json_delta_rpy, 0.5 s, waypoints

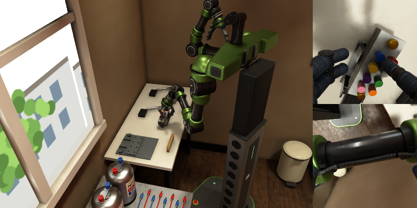R 279 -197 1551, -1 0 -100, 100 0 -1, 126, tips 0 -75 146, 12 74 147, -12 74 147. L 514 76 971, 6 7 -100, 64 76 9, 44, tips 0 32 146, 12 -30 146, -12 -30 147. Base. Camera -663 1274 2261, 60 -56 -58, -71 -70 -5

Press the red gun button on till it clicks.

{"right": {"position": {"x": -3.9, "y": 0.0, "z": 0.6}, "rotation": {"roll": 0.0, "pitch": -0.2, "yaw": 0.0}}, "left": {"position": {"x": 7.5, "y": 6.9, "z": -17.9}, "rotation": {"roll": -0.4, "pitch": 0.1, "yaw": 0.0}, "thumb": {"thumb_x": 0.0, "thumb_y": -0.2, "thumb_z": -0.5}, "index": {"index_x": 0.0, "index_y": -0.2, "index_z": 0.0}, "middle": {"middle_x": 0.0, "middle_y": -0.1, "middle_z": -0.1}}, "base": {"forward": 0.1, "left": 0.0, "turn_left": 0.0}}
